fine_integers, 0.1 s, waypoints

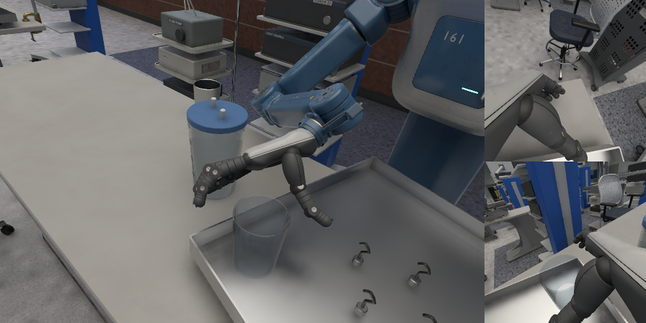R 765 -59 138, 53 46 -71, 70 -72 5, 136, tips 21 -52 150, 30 184 147, 6 184 149, -18 186 144, -43 175 121. L 792 533 100, 69 -33 -65, -2 -90 43, 136, tips 21 15 175, 30 -148 177, 6 -149 178, -18 -150 173, -40 -147 146. Camera 1074 184 547, -58 -57 -58, -74 66 9
76482,-5855,13828,-24910,-10424,-10532,13630,2129,-5183,14955,3024,18431,14722,554,18398,14913,-1756,18554,14354,-4281,17542,12114,79225,53278,10002,25172,1989,10107,13630,2134,1543,17530,2995,-14844,17698,565,-14897,17792,-1783,-14994,17260,-3990,-14701,14587

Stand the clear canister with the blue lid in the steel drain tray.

75661,-6923,18600,-25017,-10343,-10336,13630,2135,-3716,16202,3016,17055,16138,554,16765,16498,-1746,17053,15903,-4001,16014,13626,79233,53279,9989,25175,1984,10122,13630,2133,1543,17530,2995,-14843,17699,565,-14896,17792,-1783,-14994,17260,-3990,-14700,14587
